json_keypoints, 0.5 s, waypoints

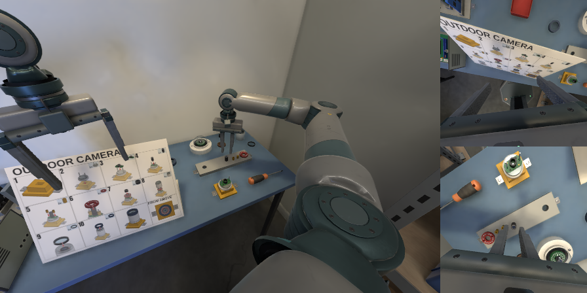R 511 -494 90, -1 1 -100, 84 54 0, 30. L 522 -20 289, 0 0 -100, 0 -100 0, 128. Base. Camera 118 -63 550, 57 -56 -60, -70 -72 0
{"right": {"points": [511.9, -494.3, 209.8, 490.3, -507.3, 89.9, 532.2, -480.0, 89.8]}, "left": {"points": [522.2, -19.8, 409.2, 522.0, -93.6, 289.1, 522.0, 54.4, 289.3]}, "base": [0.0, 0.0, 0.000]}

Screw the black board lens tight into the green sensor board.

{"right": {"points": [513.2, -496.3, 168.1, 492.6, -510.3, 48.0, 533.8, -481.9, 48.1]}, "left": {"points": [522.0, -19.6, 409.2, 521.8, -93.4, 289.1, 521.7, 54.6, 289.3]}, "base": [0.2, -0.2, 0.000]}
